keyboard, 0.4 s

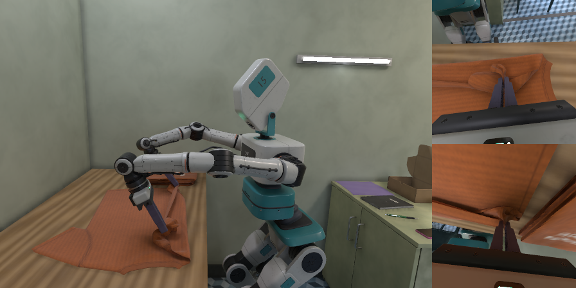R -195 475 1347, 58 81 11, -19 0 98, 6. L -169 471 873, 43 90 8, 19 0 -98, 4. Base. Camera 518, 1 19 98, 100 -3 0

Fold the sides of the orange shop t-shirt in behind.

R> a15 r3 s3 j1 L> a7 r3 s1 j2 x2
